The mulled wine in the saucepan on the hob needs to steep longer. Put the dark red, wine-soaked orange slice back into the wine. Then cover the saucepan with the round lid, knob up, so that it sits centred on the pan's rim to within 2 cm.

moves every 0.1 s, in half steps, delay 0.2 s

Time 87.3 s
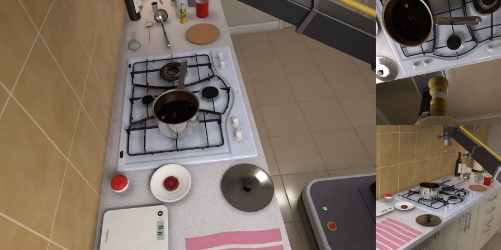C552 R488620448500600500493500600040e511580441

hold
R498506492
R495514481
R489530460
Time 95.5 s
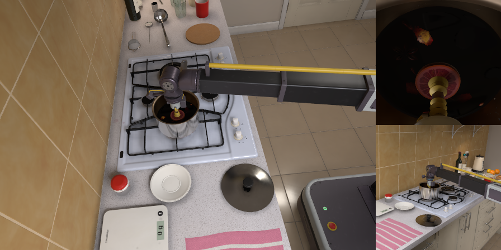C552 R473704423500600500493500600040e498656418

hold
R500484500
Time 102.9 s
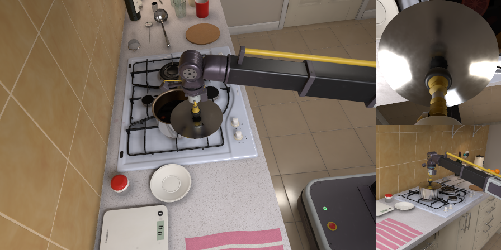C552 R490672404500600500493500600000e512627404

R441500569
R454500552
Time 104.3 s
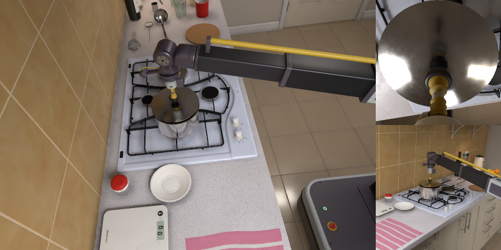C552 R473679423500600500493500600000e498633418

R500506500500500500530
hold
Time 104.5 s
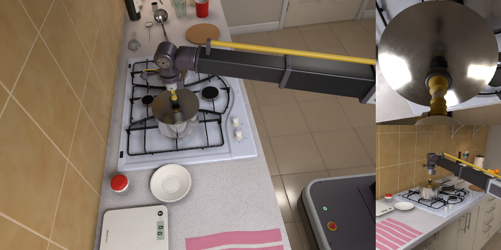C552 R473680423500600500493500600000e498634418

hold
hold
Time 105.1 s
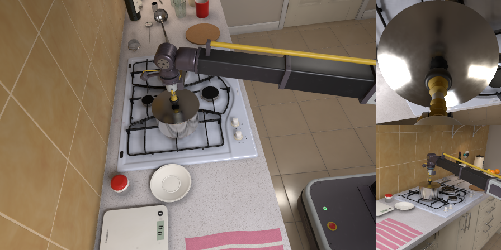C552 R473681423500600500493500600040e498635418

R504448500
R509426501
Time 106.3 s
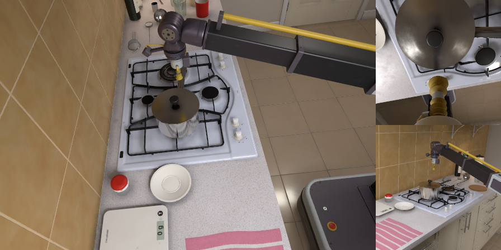C552 R481656423500600500493500600040e505613419

hold
hold
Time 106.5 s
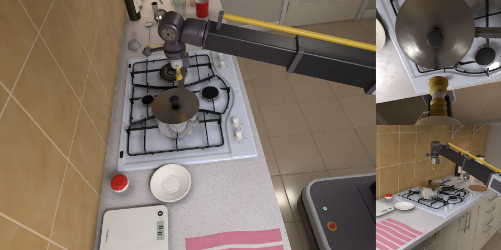C552 R481656423500600500493500600040e505613419

hold
hold
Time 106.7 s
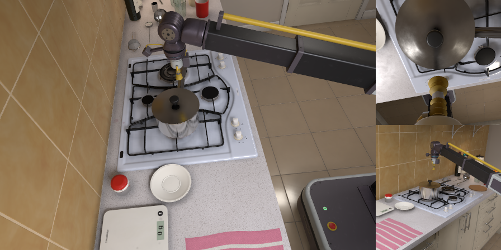C552 R481656423500600500493500600040e505613419

hold
hold
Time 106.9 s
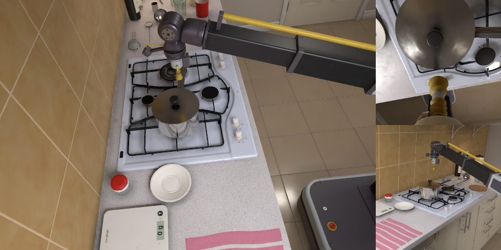C552 R481656423500600500493500600040e505613419

done
